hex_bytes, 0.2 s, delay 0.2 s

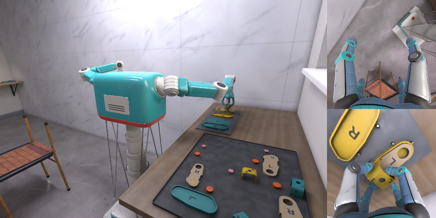R 489 450 1286, 0 100 -1, 51 1 86, 46, tips 0 -29 123, 10 0 117, 0 31 123, -11 0 117. L -389 322 1537, 0 100 0, 87 0 -49, 126, tips 0 73 123, 73 0 123, 0 -73 123, -73 0 123. Base. Camera 509, -2 33 94, 100 5 0

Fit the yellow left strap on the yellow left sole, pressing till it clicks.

800800800800800800C0780080080081180080A800800800800800800800800800800800800000800800800800800800800800800800800800800800800
